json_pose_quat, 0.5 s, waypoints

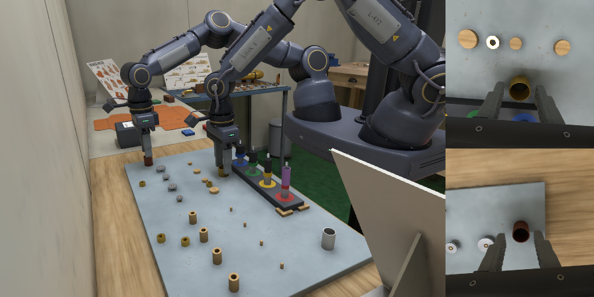R 640 -234 865, 0 0 -100, 1 -100 0, 39. L 465 -61 845, -1 0 -100, 0 -100 0, 43. Base. Camera 756 577 1174, -39 -85 -37, -90 43 -3
{"right": {"position": [0.640, -0.234, 0.865], "rotation": [0.001, -1.000, -0.003, 0.001], "gripper": 0.039}, "left": {"position": [0.465, -0.061, 0.845], "rotation": [0.001, -1.000, -0.001, 0.003], "gripper": 0.043}, "base": [0.000, 0.000, 0.000]}

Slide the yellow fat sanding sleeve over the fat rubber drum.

{"right": {"rotation": [0.001, -1.000, 0.000, 0.000]}, "left": {"position": [0.465, -0.061, 0.838], "rotation": [-0.002, -1.000, 0.003, 0.002], "gripper": 0.025}, "base": [0.000, -0.001, 0.000]}
